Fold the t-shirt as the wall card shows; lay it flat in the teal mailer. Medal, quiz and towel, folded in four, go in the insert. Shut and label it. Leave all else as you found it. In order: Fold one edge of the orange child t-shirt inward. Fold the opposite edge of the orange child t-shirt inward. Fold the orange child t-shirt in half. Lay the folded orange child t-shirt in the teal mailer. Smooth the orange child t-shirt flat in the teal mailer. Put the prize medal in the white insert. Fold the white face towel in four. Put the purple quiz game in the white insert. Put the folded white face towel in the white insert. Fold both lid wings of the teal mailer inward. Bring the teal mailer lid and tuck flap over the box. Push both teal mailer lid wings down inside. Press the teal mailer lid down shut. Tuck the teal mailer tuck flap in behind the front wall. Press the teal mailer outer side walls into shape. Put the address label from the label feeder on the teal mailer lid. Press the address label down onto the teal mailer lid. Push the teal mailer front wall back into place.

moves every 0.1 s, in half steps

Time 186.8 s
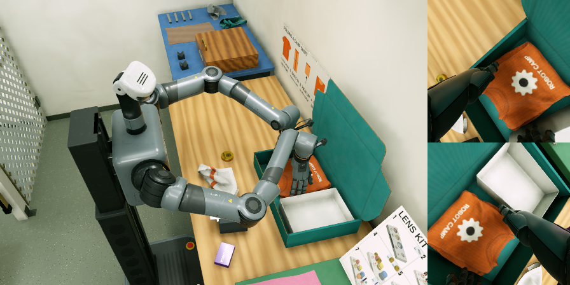C544 R567773490480572566511569428027t558603574i533640600m506652602r478644597e513726408 L565774502510572431520431430026t558396574i533360601m506348602r478356597e485701557

R500538497496500498500 L499538498e505510489
R500532497m500501499 L502532499e501510494
R499524498 L500524500
R499514498 L500512500
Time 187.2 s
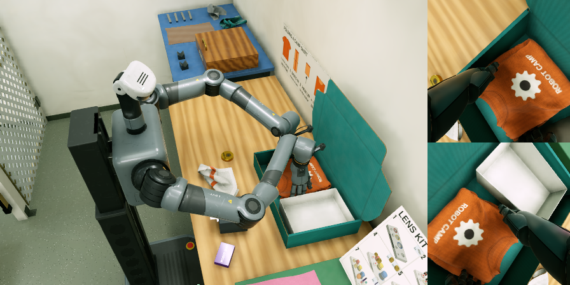C544 R567779490480573565511568428027t558603574i533640600m506652602r478644597e512728409 L565780502510573432521432430026t558396574i533360601m506348602r478356597e486703555

R500506500m500501499 L500506500
Rm500501498 Lm500499500
hold
Rm500502498 Lm500499499
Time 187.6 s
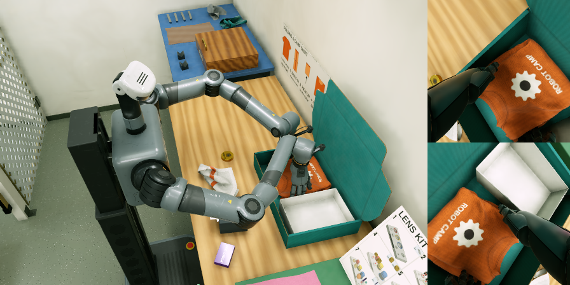C544 R567780490481573566511568428026t558603574i533640600m506652602r478644597e512729409 L565781501510573433521432429026t558396574i533360600m506348603r478356597e486704554

Lm500498497
Rm500501499 Lm500499498
R502498499501500502500m500501499 L500502500496500498500m500499498
R502496499504500502500m500501499 L499500498493500497500m500499498
